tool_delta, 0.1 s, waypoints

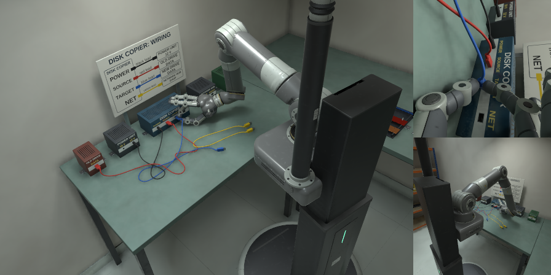R -208 1033 1310, -93 35 -10, -37 -92 16, 4, tips 0 -17 176, 30 106 171, 0 11 177, -30 94 176. Base. Camera 1082, -6 67 74, 100 9 0

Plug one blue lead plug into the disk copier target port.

R497500504501500500496t500517492i500502498m500481492r500501500 B500500500
